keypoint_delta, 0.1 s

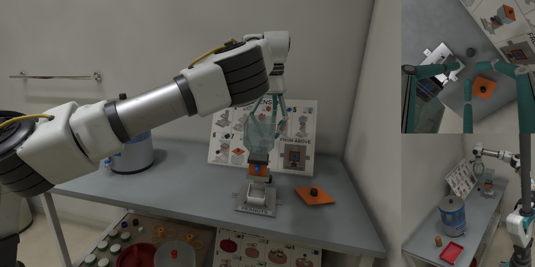R 228 291 759, 0 100 -1, 100 0 1, 31, tips 0 -23 198, 18 10 197, -18 10 198. Base. Camera 480, -1 35 94, 100 3 0

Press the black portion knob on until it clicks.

R504565500487499503513499502t500495501i507503502m493504502 B500500500
